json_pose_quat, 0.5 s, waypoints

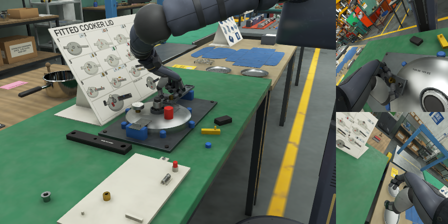R 419 -436 311, 0 0 -100, 100 0 0, 40, tips 15 19 124, 24 75 125, 6 74 125, -10 40 66, -21 39 60. L 466 135 53, 0 1 -100, 52 86 1, 9, tips 18 -29 106, 18 -64 108, 6 -43 74, -10 -41 66, -21 -39 59. Camera -139 1004 457, 53 -75 -39, -82 -58 -1
{"right": {"position": [0.419, -0.436, 0.311], "rotation": [0.001, 0.707, 0.707, 0.002], "gripper": 0.040, "thumb": [0.015, 0.019, 0.124], "index": [0.024, 0.075, 0.125], "middle": [0.006, 0.074, 0.125], "ring": [-0.010, 0.040, 0.066], "little": [-0.021, 0.039, 0.060]}, "left": {"position": [0.466, 0.135, 0.053], "rotation": [0.002, -0.269, -0.963, -0.004], "gripper": 0.009, "thumb": [0.018, -0.029, 0.106], "index": [0.018, -0.064, 0.108], "middle": [0.006, -0.043, 0.074], "ring": [-0.010, -0.041, 0.066], "little": [-0.021, -0.039, 0.059]}}

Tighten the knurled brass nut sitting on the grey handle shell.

{"right": {"position": [0.419, -0.436, 0.312], "rotation": [0.002, 0.707, 0.707, 0.001], "gripper": 0.041, "ring": [-0.010, 0.040, 0.065]}, "left": {"position": [0.466, 0.136, 0.054], "rotation": [0.001, 0.144, -0.990, -0.001], "gripper": 0.010, "index": [0.017, -0.064, 0.107], "middle": [0.007, -0.044, 0.074], "ring": [-0.010, -0.040, 0.066], "little": [-0.021, -0.039, 0.060]}}
